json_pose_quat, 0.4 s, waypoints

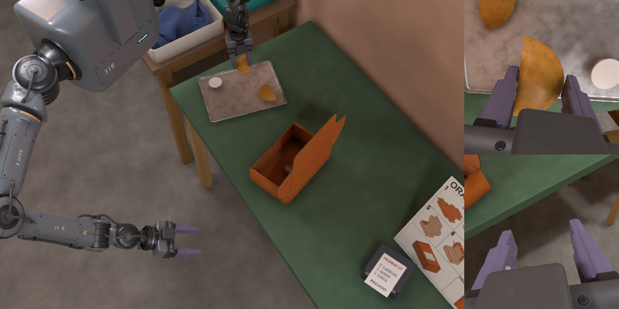R 458 -233 189, 63 60 -50, 69 -72 0, 60. L 118 450 110, 12 -12 -99, -69 -72 0, 49. Base. Camera 980 -588 1618, -36 39 -85, 80 60 -7
{"right": {"position": [0.458, -0.233, 0.189], "rotation": [0.187, -0.802, -0.324, -0.466], "gripper": 0.060}, "left": {"position": [0.118, 0.450, 0.110], "rotation": [0.031, 0.925, -0.371, 0.080], "gripper": 0.049}, "base": [0.000, 0.000, 0.000]}

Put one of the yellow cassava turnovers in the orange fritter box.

{"right": {"position": [0.457, -0.234, 0.189], "rotation": [0.186, -0.802, -0.324, -0.465]}, "left": {"position": [0.256, 0.426, 0.120], "rotation": [0.062, 0.964, -0.246, 0.084], "gripper": 0.047}}
